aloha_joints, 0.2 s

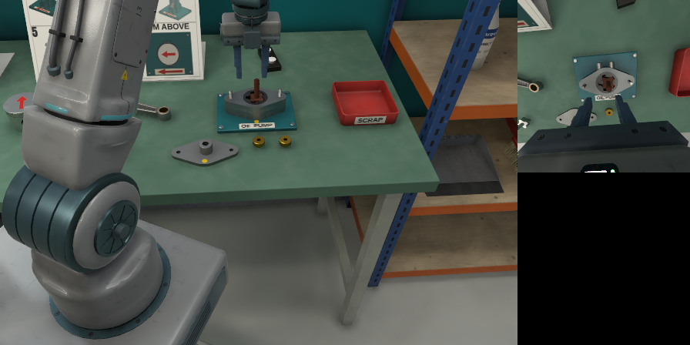R joints 4 31 6 101 -4 48 -22, 572 6 124, -1 0 -100, 45 -90 0, 42. Torso joints 520. Base. Camera -134 -303 625, 64 26 -73, 38 -92 0
[0.067, 0.547, 0.103, 1.767, -0.072, 0.838, -0.392, 0.38, 0.520, 0.000, 0.000, 0.000]

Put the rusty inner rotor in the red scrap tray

[0.072, 0.592, 0.100, 1.713, -0.076, 0.841, -0.400, 0.38, 0.520, 0.000, 0.000, 0.000]
